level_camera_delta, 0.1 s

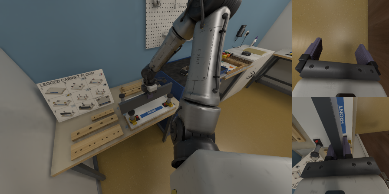R 20 438 468, 0 100 0, 53 0 -85, 16. L 54 1097 -450, 27 84 -46, -96 19 -23, 94. Base. Head -85 44. Camera 1489, 0 70 72, 100 0 0

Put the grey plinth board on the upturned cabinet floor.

R499498502500500500484 L498500503500500500500 B483525474 E501500
